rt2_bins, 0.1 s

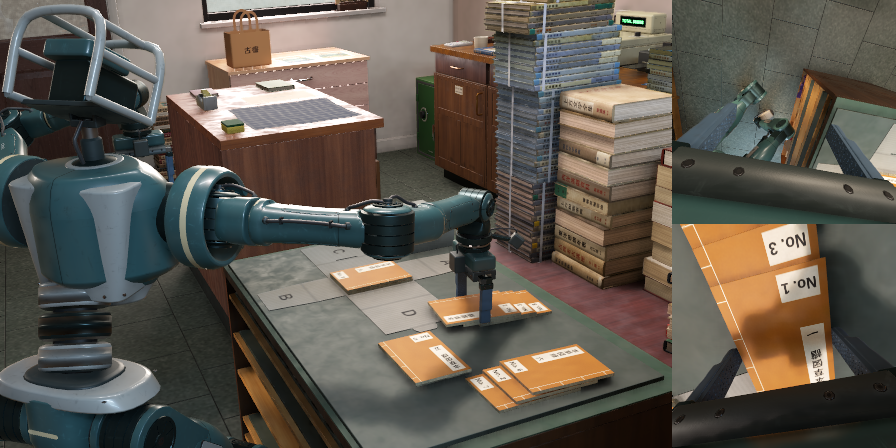R 339 -618 34, 0 1 -100, -82 -57 0, 110. L 370 154 225, 0 0 -100, 67 -74 0, 110. Base. Camera -1055 -912 726, 87 36 -34, 37 -93 -5

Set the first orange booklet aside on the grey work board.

0 128 128 128 128 128 128 19 128 128 128 128 128 128 0 128 128 128
